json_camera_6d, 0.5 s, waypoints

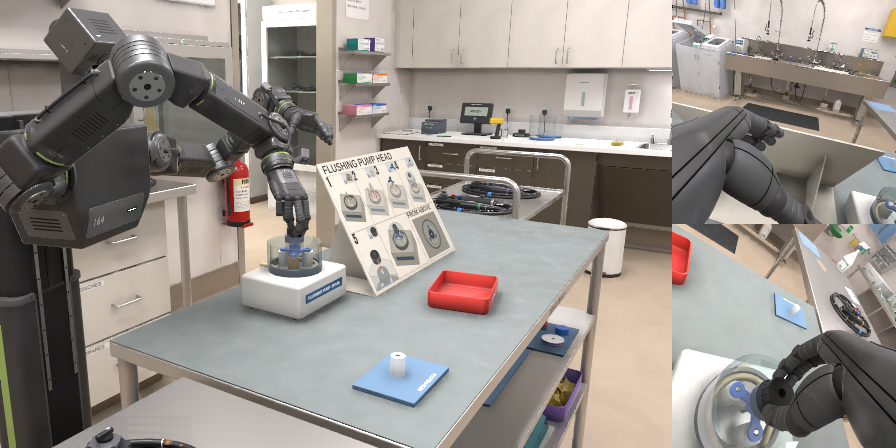R -81 8 1199, -1 97 24, 48 21 -85, 23, tips 13 22 104, 20 57 105, 5 58 105, -8 34 51, -17 33 46. L -68 -205 1463, 6 78 -63, -99 12 6, 81, tips 13 10 103, 18 -89 104, 3 -89 105, -11 -90 102, -24 -88 86. Base. Camera 1345, 1 -97 -24
{"right": {"position": [-0.081, 0.008, 1.199], "rotation": [0.878, -0.102, 0.469, 0.479, 0.213, -0.851], "gripper": 0.023, "thumb": [0.013, 0.022, 0.104], "index": [0.020, 0.057, 0.105], "middle": [0.005, 0.058, 0.105], "ring": [-0.008, 0.034, 0.051], "little": [-0.017, 0.033, 0.046]}, "left": {"position": [-0.068, -0.205, 1.463], "rotation": [-0.122, -0.616, -0.778, -0.991, 0.119, 0.060], "gripper": 0.081, "thumb": [0.013, 0.010, 0.103], "index": [0.018, -0.089, 0.104], "middle": [0.003, -0.089, 0.105], "ring": [-0.011, -0.090, 0.102], "little": [-0.024, -0.088, 0.086]}, "base": [0.000, 0.000, 0.000]}

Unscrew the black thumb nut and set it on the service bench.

{"right": {"position": [-0.081, 0.007, 1.198], "rotation": [-0.086, -0.238, 0.967, 0.996, -0.005, 0.088], "gripper": 0.008, "thumb": [0.014, 0.040, 0.098], "index": [0.019, 0.049, 0.103], "middle": [0.005, 0.050, 0.103], "ring": [-0.008, 0.035, 0.049], "little": [-0.018, 0.034, 0.043]}, "left": {"position": [-0.068, -0.205, 1.461], "rotation": [-0.121, -0.615, -0.780, -0.991, 0.119, 0.060], "gripper": 0.081, "thumb": [0.013, 0.010, 0.103], "index": [0.018, -0.089, 0.104], "middle": [0.003, -0.089, 0.105], "ring": [-0.011, -0.090, 0.102], "little": [-0.024, -0.088, 0.086]}, "base": [0.000, 0.000, 0.000]}
